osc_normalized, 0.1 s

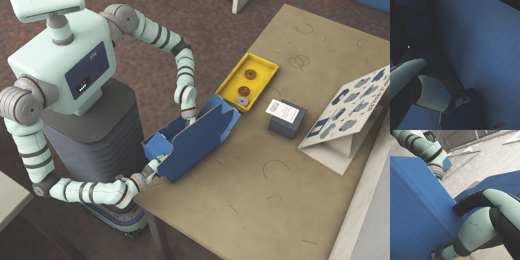R 430 -70 981, 28 66 -70, 14 69 71, 67, tips 12 -1 105, 18 79 106, 4 79 106. L 476 101 933, 74 9 -67, -1 99 12, 0, tips 19 -33 104, 18 -42 105, 3 -37 101. Base. Camera 816 -519 2063, -29 48 -83, 85 52 0

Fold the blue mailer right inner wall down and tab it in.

[0.006, 0.014, -0.017, -0.072, 0.012, -0.049, -0.03, 0.004, 0.081, -0.010, -0.002, -0.051, 0.000, 0.000, -0.026, -0.004, 0.000, 0.000, 0.000, 0.000, 0.000, 0.000, 1.00, 0.000, 0.000, 0.000, 0.000, 0.000, 0.000, 0.000, 0.000, 0.000, 0.000, 0.000, 0.000]
